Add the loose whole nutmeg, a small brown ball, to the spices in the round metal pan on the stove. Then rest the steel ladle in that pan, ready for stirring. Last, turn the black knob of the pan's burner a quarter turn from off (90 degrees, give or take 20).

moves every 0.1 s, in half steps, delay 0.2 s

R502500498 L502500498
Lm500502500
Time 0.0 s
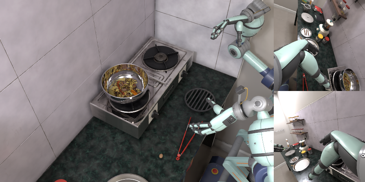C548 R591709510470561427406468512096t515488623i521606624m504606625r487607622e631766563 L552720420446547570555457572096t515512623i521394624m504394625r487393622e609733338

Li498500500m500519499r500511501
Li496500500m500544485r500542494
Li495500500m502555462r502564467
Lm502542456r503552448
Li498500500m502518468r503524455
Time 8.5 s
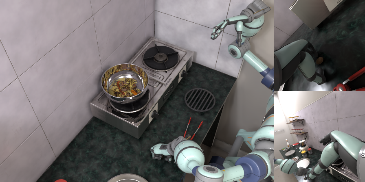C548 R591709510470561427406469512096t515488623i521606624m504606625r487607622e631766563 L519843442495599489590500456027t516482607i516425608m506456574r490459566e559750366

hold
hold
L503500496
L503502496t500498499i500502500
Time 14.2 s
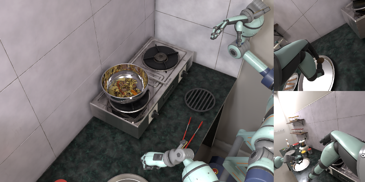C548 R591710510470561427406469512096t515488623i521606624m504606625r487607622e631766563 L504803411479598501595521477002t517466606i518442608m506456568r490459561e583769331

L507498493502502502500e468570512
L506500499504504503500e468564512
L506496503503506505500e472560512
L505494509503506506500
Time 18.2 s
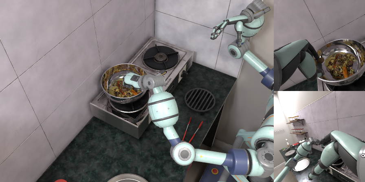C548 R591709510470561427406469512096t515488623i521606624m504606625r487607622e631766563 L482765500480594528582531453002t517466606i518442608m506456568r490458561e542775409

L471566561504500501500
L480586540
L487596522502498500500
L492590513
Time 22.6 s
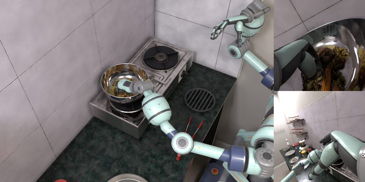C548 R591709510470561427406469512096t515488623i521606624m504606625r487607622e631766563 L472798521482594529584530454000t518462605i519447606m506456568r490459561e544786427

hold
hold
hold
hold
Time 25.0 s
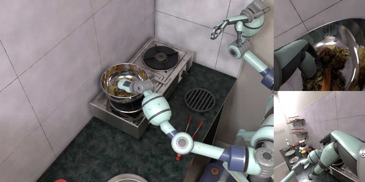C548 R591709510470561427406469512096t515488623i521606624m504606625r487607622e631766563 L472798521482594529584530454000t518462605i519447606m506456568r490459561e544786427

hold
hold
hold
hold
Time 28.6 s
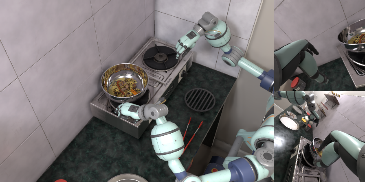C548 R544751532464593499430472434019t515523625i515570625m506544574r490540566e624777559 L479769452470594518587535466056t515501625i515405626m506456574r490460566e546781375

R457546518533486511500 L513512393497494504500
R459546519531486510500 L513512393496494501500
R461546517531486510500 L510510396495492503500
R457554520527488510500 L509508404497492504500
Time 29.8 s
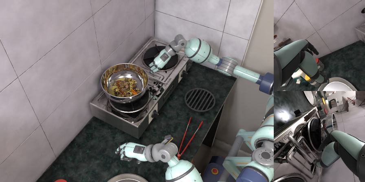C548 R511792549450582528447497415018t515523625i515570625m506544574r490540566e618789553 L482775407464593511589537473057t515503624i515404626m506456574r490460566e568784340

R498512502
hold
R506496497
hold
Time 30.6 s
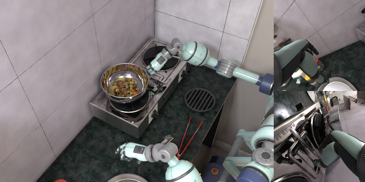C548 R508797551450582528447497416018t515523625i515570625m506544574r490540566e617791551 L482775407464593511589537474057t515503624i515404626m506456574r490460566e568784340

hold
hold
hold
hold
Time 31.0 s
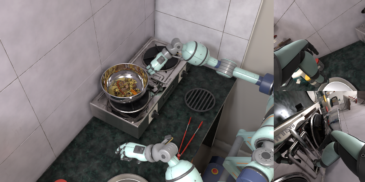C548 R508797551450582528447497415018t515523625i515570625m506544574r490540566e617791551 L482775407464593511589537474057t515503624i515404626m506456574r490460566e568784340

R506498497
hold
hold
hold
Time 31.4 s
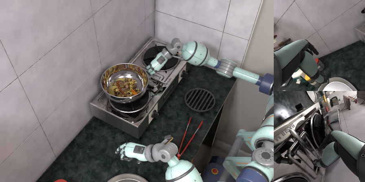C548 R508797551450582528447497415018t515523625i515570625m506544574r490540566e617791551 L482775407464593511589537473057t515503624i515404626m506456574r490460566e568784340

hold
hold
hold
hold
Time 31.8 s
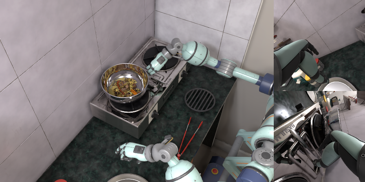C548 R508797551450582528447497415018t515523625i515570625m506544574r490540566e617791551 L482775407464593511589537474057t515503624i515404626m506456574r490460566e568784340

hold
hold
hold
hold
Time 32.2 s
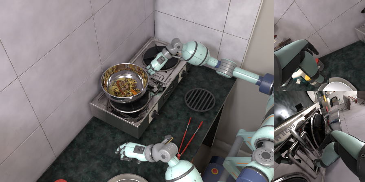C548 R508797551450582528447497415018t515523625i515570625m506544574r490540566e617791551 L482775407464593511589537474057t515503624i515404626m506456574r490460566e568784340

hold
hold
hold
hold
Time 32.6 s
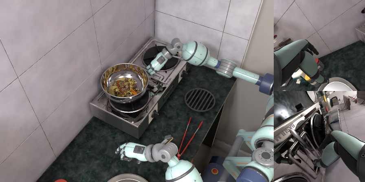C548 R508797551450582528447497415018t515523625i515570625m506544574r490540566e617791551 L482775407464593511589537474057t515503624i515404626m506456574r490460566e568784340

hold
hold
hold
hold
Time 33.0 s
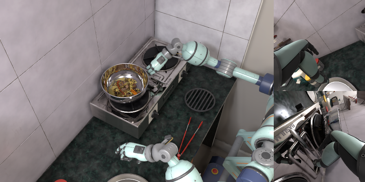C548 R508797551450582528447497415018t515523625i515570625m506544574r490540566e617791551 L482775407464593511589537474057t515503624i515404626m506456574r490460566e568784340

hold
hold
hold
hold
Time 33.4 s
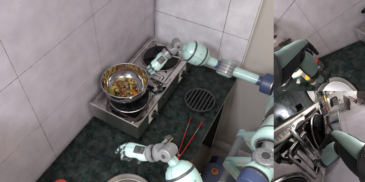C548 R508797551450582528447497415018t515523625i515570625m506544574r490540566e617791551 L482775407464593511589537474057t515503624i515404626m506456574r490460566e568784340

hold
hold
hold
hold
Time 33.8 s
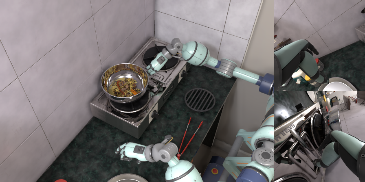C548 R508797551450582528447497415018t515523625i515570625m506544574r490540566e617791551 L482775407464593511589537474057t515503624i515404626m506456574r490460566e568784340

hold
hold
hold
hold
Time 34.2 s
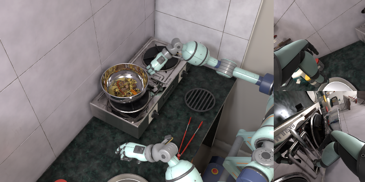C548 R508797551450582528447497415018t515523625i515570625m506544574r490540566e617791551 L482775407464593511589537474057t515503624i515404626m506456574r490460566e568784340

hold
hold
hold
hold
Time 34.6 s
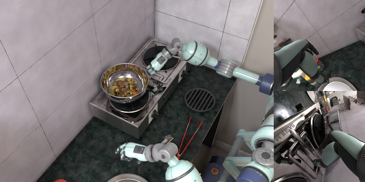C548 R508797551450582528447497415018t515523625i515570625m506544574r490540566e617791551 L482775407464593511589537474057t515503624i515404626m506456574r490460566e568784340

hold
hold
hold
hold
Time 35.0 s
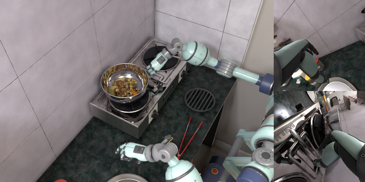C548 R508797551450582528447497415018t515523625i515570625m506544574r490540566e617791551 L482775407464593511589537474057t515503624i515404626m506456574r490460566e568784340

hold
hold
hold
hold
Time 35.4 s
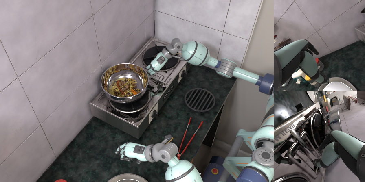C548 R508797551450582528447497415018t515523625i515570625m506544574r490540566e617791551 L482775407464593511589537474057t515503624i515404626m506456574r490460566e568784340

hold
hold
hold
hold
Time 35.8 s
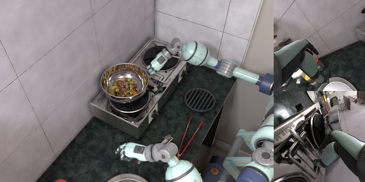C548 R508797551450582528447497415018t515523625i515570625m506544574r490540566e617791551 L482775407464593511589537474057t515503624i515404626m506456574r490460566e568784340

R505500497
R502502498500498500500
R500506498
R498506498
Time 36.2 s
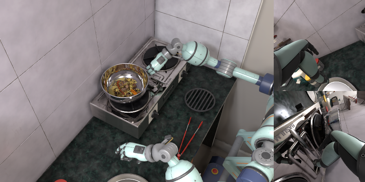C548 R508797551450582528447497415018t515523625i515570625m506544574r490540566e617791551 L482775407464593511589537474057t515503624i515404626m506456574r490460566e568784340

R498506500500498500500
R500504498
R503506496
R504508499
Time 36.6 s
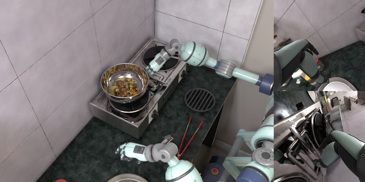C548 R506799551450582527448497415018t515523625i515570625m506544574r490540566e615790549 L482775407464593511589537474057t515503624i515404626m506456574r490460566e568784340

R504508499
R505508497
R506510497
R508510497
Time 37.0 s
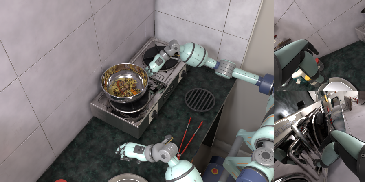C548 R505801551450582527448497414018t515523625i515570625m506544574r490540566e615790548 L482775407464593511589537474057t515503624i515404626m506456574r490460566e568784340

R508508497
R506508497
R506508497
R506508497
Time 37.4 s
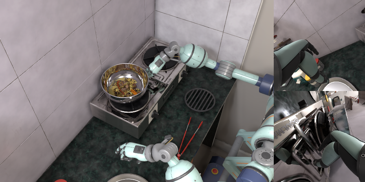C548 R505803551450582527448497414018t515523625i515570625m506544574r490540566e615792549 L482775407464593511589537473057t515503624i515404626m506456574r490460566e568784340

R506498497
L502500500
Rt502500500
hold
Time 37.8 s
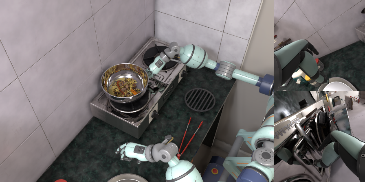C548 R505804551450582527448497415018t514523624i515570625m506544574r490540566e616793549 L482774407464593511589537474057t515503624i515404626m506456574r490460566e568784340

hold
hold
Rt501503500i500497500
Rt500505500i500495500
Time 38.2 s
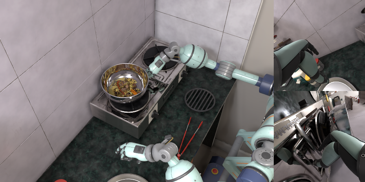C548 R505804551450582527448497414018t515523624i515570625m506544574r490540566e615793549 L482775407464593511589537474057t515503624i515404626m506456574r490460566e568784340

Ri500495500
Rt500505500i500495500
Rt500504500i500495500
Rt501504500i501494500
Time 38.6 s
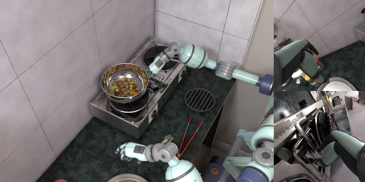C548 R505804551450582527448497414012t514528624i515565626m506543574r490540566e615793549 L482775407464593511589537473057t515503624i515404626m506456574r490460566e568784340

Rt501504500i501494500
Rt501505500i501494500
Rt500505500i500494500
Rt500505500i500494500
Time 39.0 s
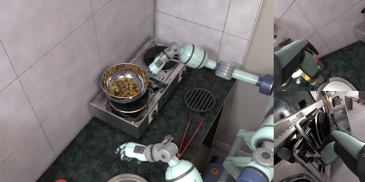C548 R505804551450582527448497414004t515532624i516559626m506543574r490540566e615793549 L482775407464593511589537474057t515503624i515404626m506456574r490460566e568784340

Rt500502499i500497499
Rt501508497i501492496m500500499r500501499
Rt502513496i503487494m500500497r500500497
Rt502510497i502492496
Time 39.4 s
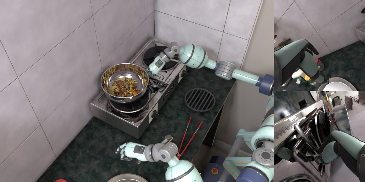C548 R505804551450582527448497414001t514533625i516555627m506543574r490540566e615793549 L482775407464593511589537474057t515503624i515404626m506456574r490460566e568784340

R506492499502500502500t500504499i500498499m500500497r500500497
R506476499507500509500t500503499m500500497r500500497
R504460501512500516500m500500497
R504452503516500518500m500500497r500501497
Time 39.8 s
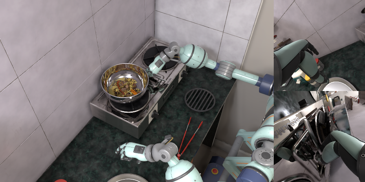C548 R505803552449581528448497414000t515539623i517551624m506544571r490540562e616793549 L482775407464593511589537474057t515503624i515404626m506456574r490460566e568784340

R506446503516500518500m500500497
R508438499510500514500
R512434498505500507500t500497501i499504501m500500501r500500501
R519432495503500505500t500500501i500500501m500500508r500499507
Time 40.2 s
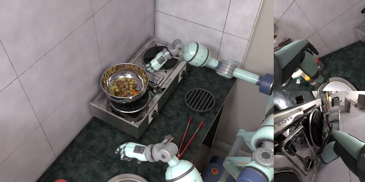C548 R505792553439570536449500414000t515539623i517551624m506544567r490541559e618793552 L482775407464593511589537474057t515503624i515404626m506456574r490460566e568784340

R521442495t500502501i500499501
R515468496500500500500
Rt500501499i500498499
Rt501506498i501493497m500500499r500500499
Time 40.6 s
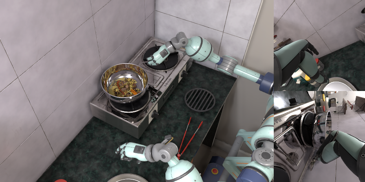C548 R507779552437568538448500414000t515539624i516553626m506544574r490540565e618787552 L482775407464593511589537474057t515503624i515404626m506456574r490460566e568784340

Rt501511496i502488495m500500497r500500497
Rt501514495i502486494
Rm500500497r500500497
R506498499m500500497r500500497
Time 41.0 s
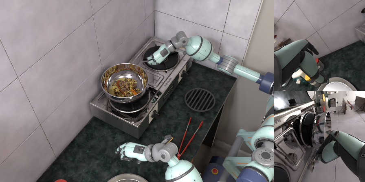C548 R507779552437568538449500414000t515540624i517550625m506544572r490540564e618786552 L482775407464593511589537474057t515503624i515404626m506456574r490460566e568784340

Rm500500497
Rm500500497r500500497
Rm500500497
Rm500500497r500501497
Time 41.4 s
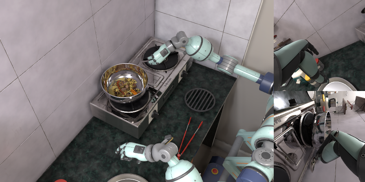C548 R507779552437568538449500414000t515540624i517550625m506544569r490540560e618786552 L482775407464593511589537474057t515503624i515404626m506456574r490460566e568784340

Rm500500497
Rm500500497
Rr500501499
Rm500501498
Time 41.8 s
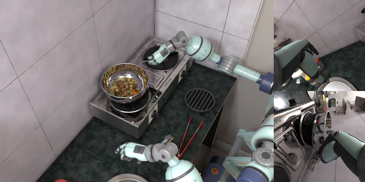C548 R507779552437568538449500414000t515540624i517550625m506544565r490541557e618786552 L482775407464593511589537474057t515503624i515404626m506456574r490460566e568784340

Rr500501499
Rr499501499
hold
hold
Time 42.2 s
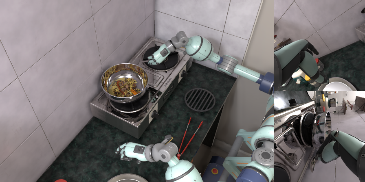C548 R507779552437568538449500414000t515540624i517550625m506545563r490542556e618786552 L482775407464593511589537474057t515503624i515404626m506456574r490460566e568784340

hold
hold
hold
hold
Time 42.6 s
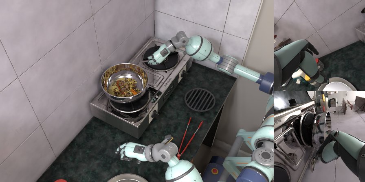C548 R507779552437568538449500414000t515540624i517550625m506545563r489543556e618786552 L482775407464593511589537474057t515503624i515404626m506456574r490460566e568784340

hold
hold
hold
hold
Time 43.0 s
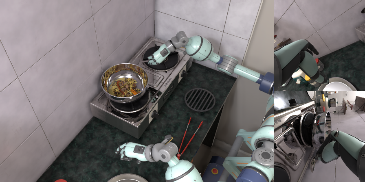C548 R507779552437568538449500414000t515540624i517550625m506545563r489543556e618786552 L482775407464593511589537474057t515503624i515404626m506456574r490460566e568784340

hold
hold
hold
hold
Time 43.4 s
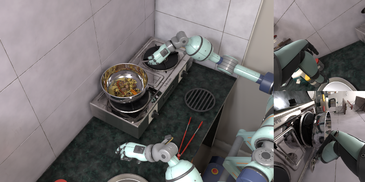C548 R507779552437568538449500414000t515540624i517550625m506545563r489543556e618786552 L482775407464593511589537474057t515503624i515404626m506456574r490460566e568784340

hold
hold
hold
hold
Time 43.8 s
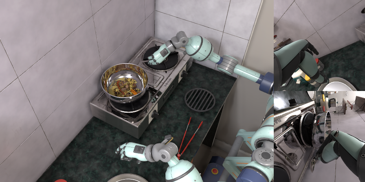C548 R507779552437568538449500414000t515540624i517550625m506545563r489543556e618786552 L482775407464593511589537474057t515503624i515404626m506456574r490460566e568784340

hold
hold
hold
hold
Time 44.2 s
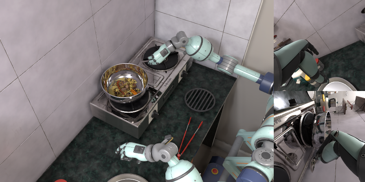C548 R507779552437568538449500414000t515540624i517550625m506545563r489543556e618786552 L482775407464593511589537474057t515503624i515404626m506456574r490460566e568784340

hold
hold
hold
hold
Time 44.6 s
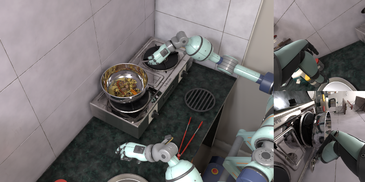C548 R507779552437568538449500414000t515540624i517550625m506545563r489543556e618786552 L482775407464593511589537474057t515503624i515404626m506456574r490460566e568784340

hold
hold
hold
hold
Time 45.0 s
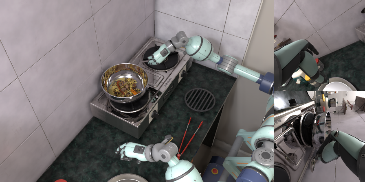C548 R507779552437568538449500414000t515540624i517550625m506545563r489543556e618786552 L482775407464593511589537474057t515503624i515404626m506456574r490460566e568784340

hold
hold
hold
hold
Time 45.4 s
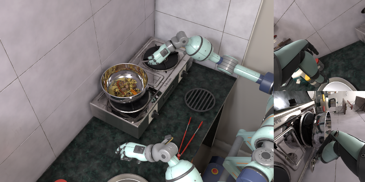C548 R507779552437568538449500414000t515540624i517550625m506545563r489543556e618786552 L482775407464593511589537474057t515503624i515404626m506456574r490460566e568784340

hold
hold
hold
hold
